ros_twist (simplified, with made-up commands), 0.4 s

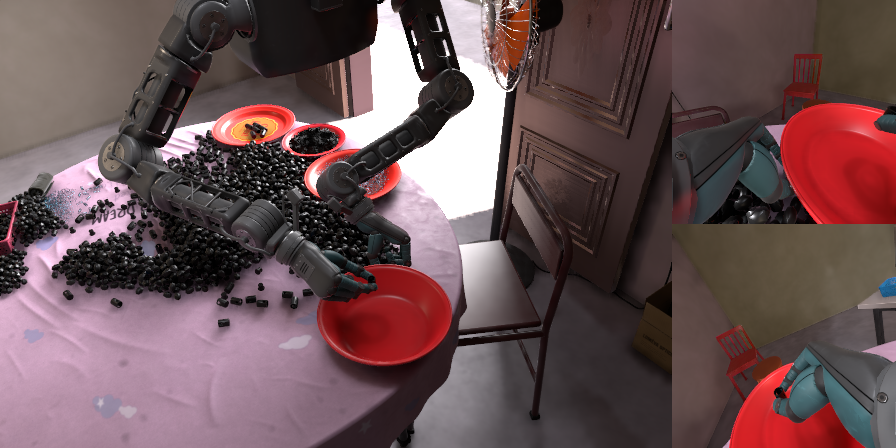R 550 -218 113, 28 80 -53, 94 -34 0, 3, tips 15 34 124, 16 60 125, 7 45 65, -10 42 58. L 487 -126 20, 42 -30 -86, -59 -81 0, 11, tips 15 -28 124, 15 -65 126, 6 -43 74, -10 -40 66. Base. Camera 1154 -585 807, -70 36 -62, 52 85 -9

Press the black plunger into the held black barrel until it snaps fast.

right_twist: {linear: {x: 0.000, y: 0.000, z: 0.000}, angular: {x: 0.00, y: 0.00, z: 0.00}}
right_gripper: {position: 0.000}
right_thumb: {thumb_x: 0.000, thumb_y: 0.000, thumb_z: 0.000}
right_index: {index_x: 0.000, index_y: 0.000, index_z: 0.000}
right_middle: {middle_x: 0.000, middle_y: 0.000, middle_z: 0.000}
right_ring: {ring_x: 0.000, ring_y: 0.000, ring_z: 0.000}
left_twist: {linear: {x: -0.026, y: 0.018, z: 0.051}, angular: {x: 0.00, y: 0.00, z: 0.00}}
left_gripper: {position: 0.014}
left_thumb: {thumb_x: 0.000, thumb_y: 0.000, thumb_z: 0.000}
left_index: {index_x: 0.000, index_y: 0.000, index_z: 0.000}
left_middle: {middle_x: 0.000, middle_y: 0.000, middle_z: 0.000}
left_ring: {ring_x: 0.000, ring_y: 0.000, ring_z: 0.000}
cmd_vel: {linear: {x: 0.000, y: 0.000}, angular: {z: 0.000}}
